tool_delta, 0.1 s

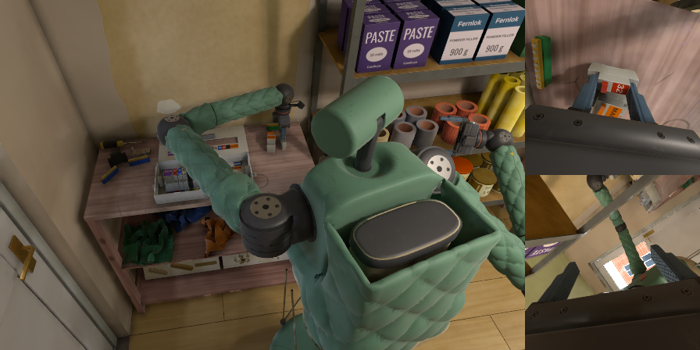R 615 868 1057, -99 -5 13, -10 92 -37, 110. L 67 1069 1329, -1 100 1, 12 1 -99, 44. Base. Camera 1139, -2 71 71, 100 2 0

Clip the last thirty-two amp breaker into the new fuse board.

R500500500500500500500 L499501456500500499488 B500500500
